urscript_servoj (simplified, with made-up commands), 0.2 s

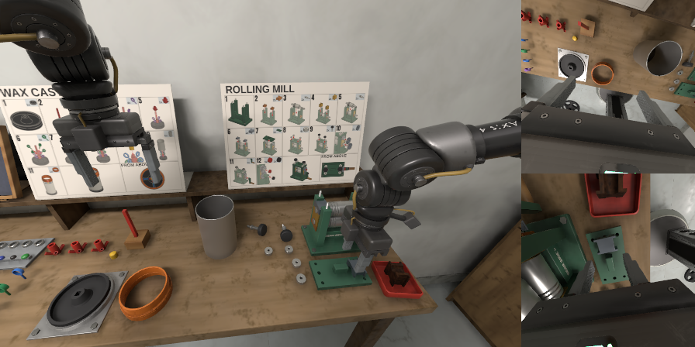R joints 127 38 -123 130 -66 16 -94, 422 -268 72, 0 0 -100, -100 -1 0, 52. L joints 148 21 -126 97 -76 51 154, 486 227 293, 0 0 -100, 0 -100 0, 110. Torso joints 599. Base. Camera 139 -9 498, 85 -8 -52, -10 -100 0
right: servoj([2.2083, 0.6674, -2.1397, 2.2640, -1.1518, 0.2827, -1.6332])
right: rq_move(134)
left: servoj([2.5863, 0.3748, -2.2019, 1.6898, -1.3239, 0.8918, 2.6902])
left: rq_move(0)
set_torso([0.599])
set_base([0.000, 0.000, 0.0000])

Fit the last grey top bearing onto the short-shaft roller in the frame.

right: servoj([2.1712, 0.6655, -2.1477, 2.2648, -1.1429, 0.2412, -1.6279])
